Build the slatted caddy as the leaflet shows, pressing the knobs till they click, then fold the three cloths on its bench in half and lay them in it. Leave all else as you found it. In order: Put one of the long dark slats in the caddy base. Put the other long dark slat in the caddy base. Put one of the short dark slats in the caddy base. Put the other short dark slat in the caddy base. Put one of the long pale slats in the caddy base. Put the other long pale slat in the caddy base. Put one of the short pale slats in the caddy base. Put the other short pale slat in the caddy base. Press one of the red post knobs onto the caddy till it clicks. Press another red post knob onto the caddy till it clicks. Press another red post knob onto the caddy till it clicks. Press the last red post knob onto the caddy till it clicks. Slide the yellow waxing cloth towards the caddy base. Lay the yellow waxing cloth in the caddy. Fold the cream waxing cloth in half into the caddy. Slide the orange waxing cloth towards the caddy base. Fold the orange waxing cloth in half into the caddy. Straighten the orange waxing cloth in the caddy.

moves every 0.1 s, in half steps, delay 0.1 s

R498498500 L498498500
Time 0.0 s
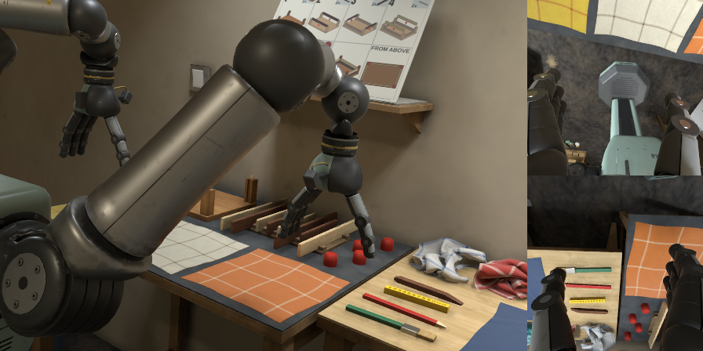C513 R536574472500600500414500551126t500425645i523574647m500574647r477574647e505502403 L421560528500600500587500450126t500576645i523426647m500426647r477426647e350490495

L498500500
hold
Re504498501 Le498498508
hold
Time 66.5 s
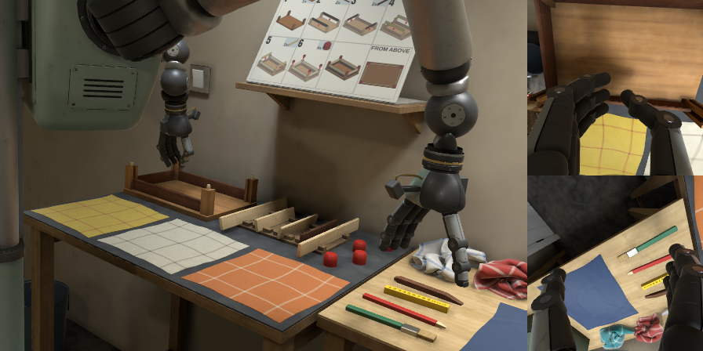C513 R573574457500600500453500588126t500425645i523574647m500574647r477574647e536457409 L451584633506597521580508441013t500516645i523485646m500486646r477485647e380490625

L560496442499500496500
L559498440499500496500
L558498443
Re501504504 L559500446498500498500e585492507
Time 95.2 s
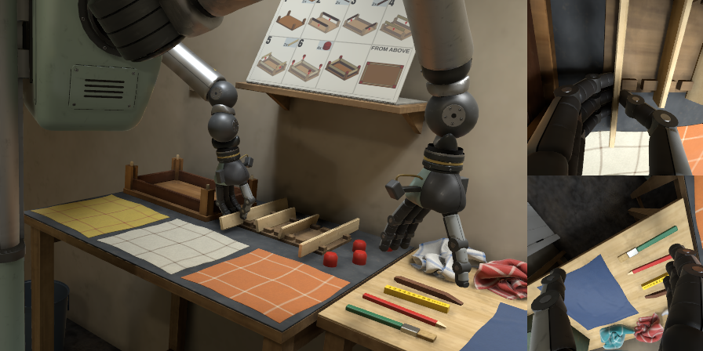C513 R573574456500600500453500588126t500425645i523574647m500574647r477574647e536457408 L495606595525597503579481442002t500512644i523492647m500492646r477493647e423496626

hold
hold
hold
hold
hold
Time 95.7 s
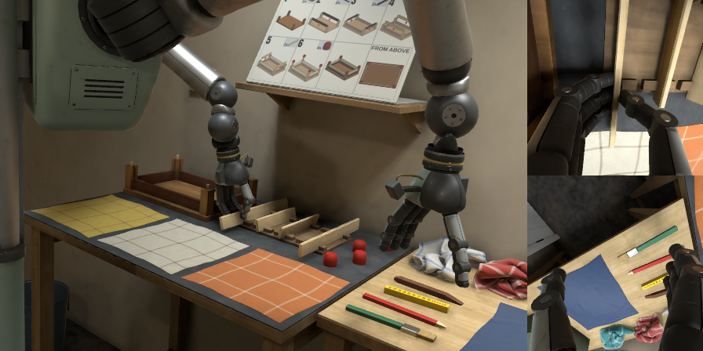C513 R573574456500600500453500588126t500425645i523574647m500574647r477574647e536457408 L495606595525597503579481442002t500512644i523492647m500492646r477493647e423496626

hold
Lt500477487m500513494r500515493
hold
hold
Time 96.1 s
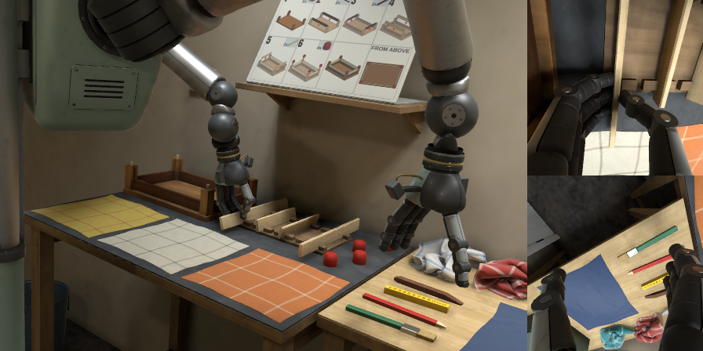C513 R573574456500600500453500588126t500425645i523574647m500574647r477574647e536457408 L495606595525597503579481442002t500512644i523492647m500492646r477493647e423496626

hold
hold
hold
hold
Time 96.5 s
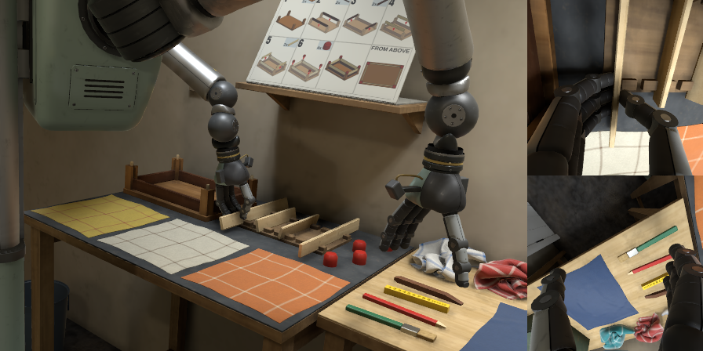C513 R573574456500600500453500588126t500425645i523574647m500574647r477574647e536457408 L495606595525597503579481442002t500512644i523492647m500492646r477493647e423496626

hold
hold
hold
hold
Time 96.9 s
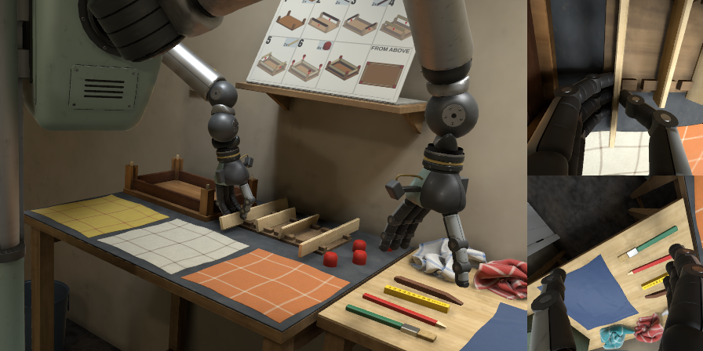C513 R574574456500600500453500588126t500425645i523574647m500574647r477574647e536457408 L495606595525597503579481442002t500512644i523492647m500492646r477493647e423496626

hold
hold
hold
hold
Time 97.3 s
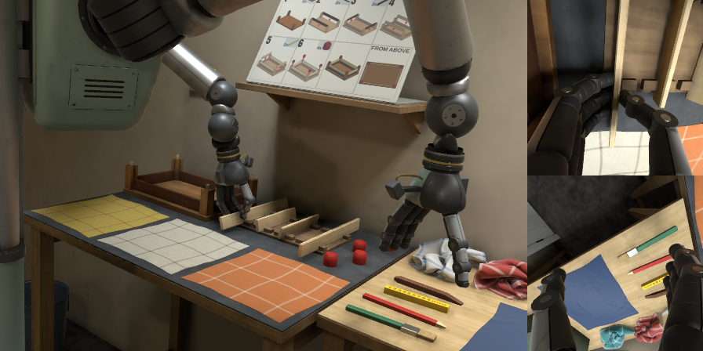C513 R574574456500600500453500588126t500425645i523574647m500574647r477574647e536457408 L495606595525597503579481442002t500512644i523492647m500492646r477493647e423496626

hold
hold
hold
hold
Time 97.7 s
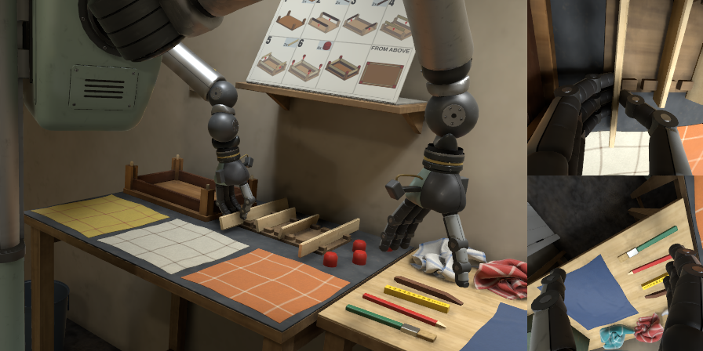C513 R574574456500600500453500588126t500425645i523574647m500574647r477574647e536457408 L495606595525597503579481442002t500512644i523492647m500492646r477493647e423496626

hold
hold
hold
hold
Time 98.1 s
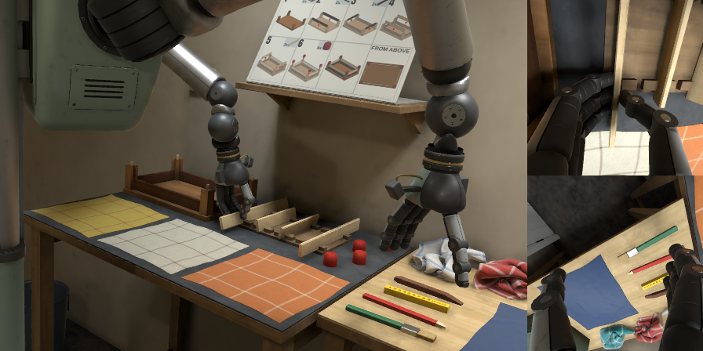C513 R574574456500600500453500588126t500425645i523574647m500574647r477574647e536457408 L495606595525597503579481442002t500512644i523492647m500492646r477493647e423496626

hold
hold
hold
hold
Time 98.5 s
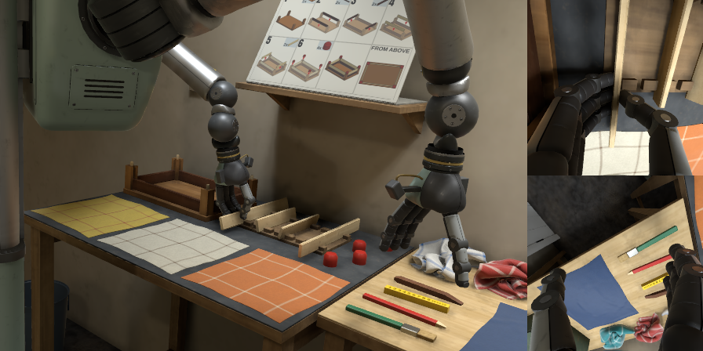C513 R574574456500600500453500588126t500425645i523574647m500574647r477574647e536457408 L495606595525597503579481442002t500512644i523492647m500492646r477493647e423496626

hold
hold
hold
hold
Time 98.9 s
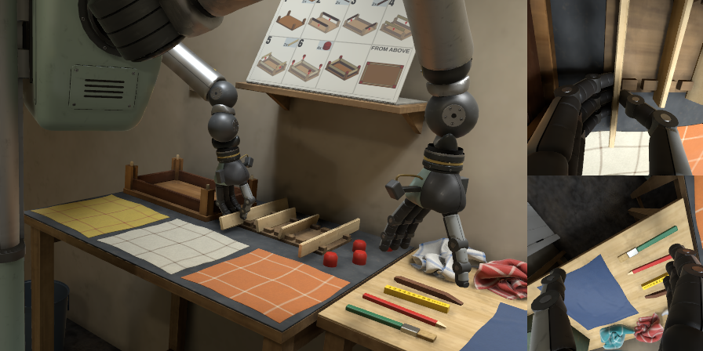C513 R574574456500600500453500588126t500425645i523574647m500574647r477574647e536457408 L495606595525597503579481442002t500512644i523492647m500492646r477493647e423496626

hold
hold
hold
hold
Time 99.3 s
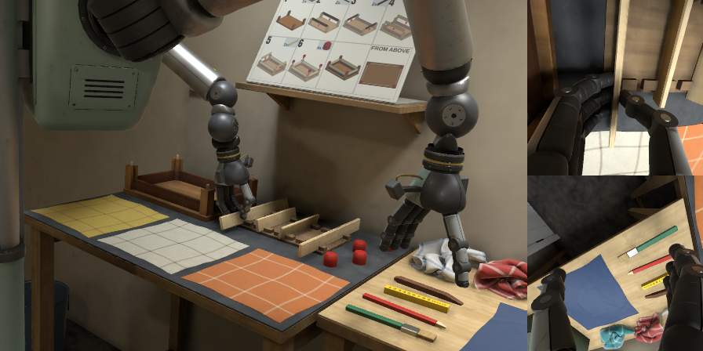C513 R574574456500600500453500588126t500425645i523574647m500574647r477574647e536457408 L495606595525597503579481442002t500512644i523492647m500492646r477493647e423496626

hold
hold
hold
hold
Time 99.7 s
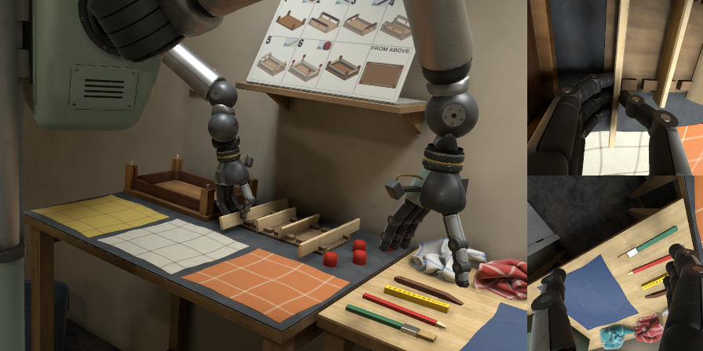C513 R574574456500600500453500588126t500425645i523574647m500574647r477574647e536457408 L495606595525597503579481442002t500512644i523492647m500492646r477493647e423496626

hold
hold
hold
hold
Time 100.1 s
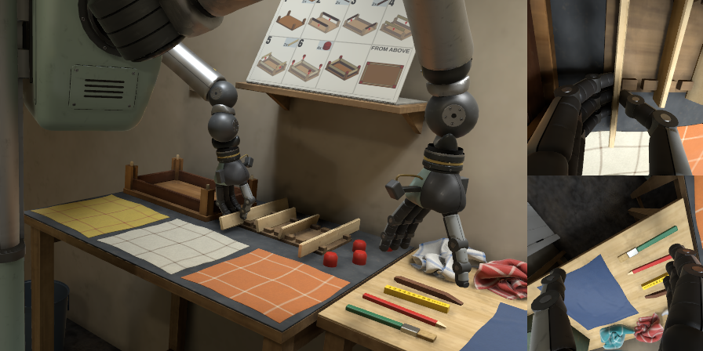C513 R574574456500600500453500588126t500425645i523574647m500574647r477574647e536457408 L495606595525597503579481442002t500512644i523492647m500492646r477493647e423496626

hold
hold
hold
hold
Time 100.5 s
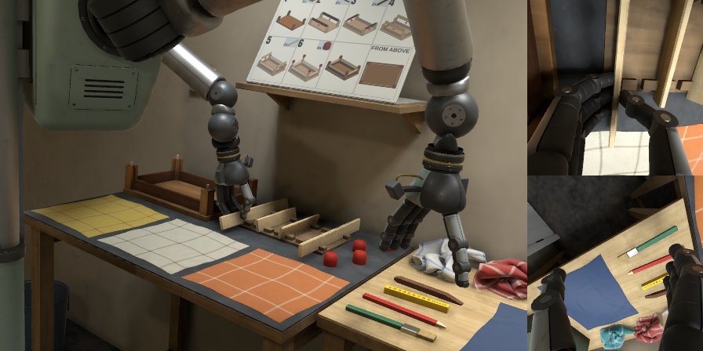C513 R574574456500600500453500588126t500425645i523574647m500574647r477574647e536457408 L495606595525597503579481442002t500512644i523492647m500492646r477493647e423496626

hold
hold
hold
hold
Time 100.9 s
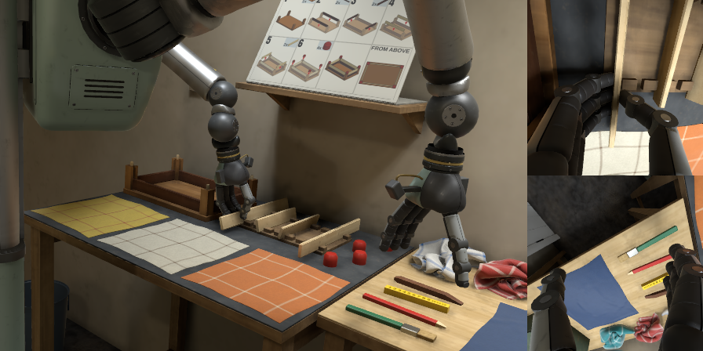C513 R574574456500600500453500588126t500425645i523574647m500574647r477574647e536457408 L495606595525597503579481442002t500512644i523492647m500492646r477493647e423496626

hold
hold
hold
Lt500478488r500515492
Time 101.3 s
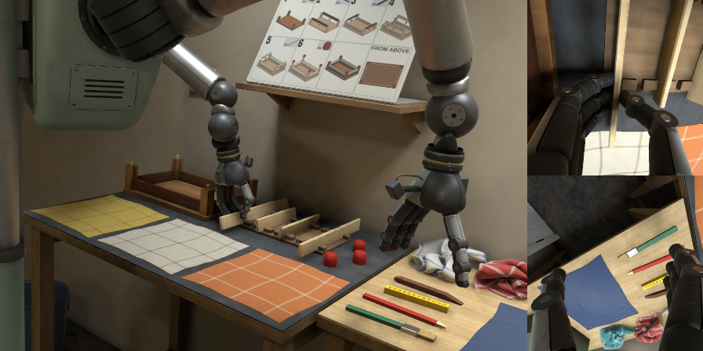C513 R574574456500600500453500588126t500425645i523574647m500574647r477574647e536457408 L495606595525597503579481442002t500512644i523492647m500492646r477493647e423496626

hold
hold
hold
hold
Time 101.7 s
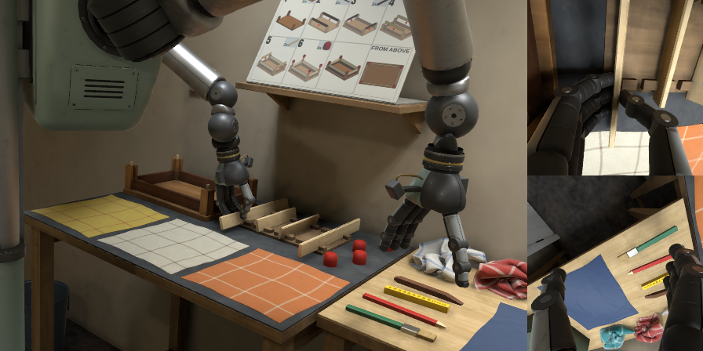C513 R573574456500600500453500588126t500425645i523574647m500574647r477574647e536457408 L495606595525597503579481442002t500512644i523492647m500492646r477493646e423496626

hold
hold
hold
hold
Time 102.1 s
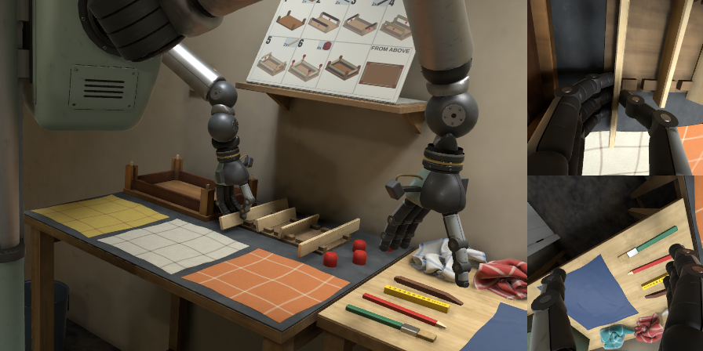C513 R573574456500600500453500588126t500425645i523574647m500574647r477574647e536457408 L495606595525597503579481442002t500512644i523492647m500492646r477493646e423496626

hold
hold
hold
hold
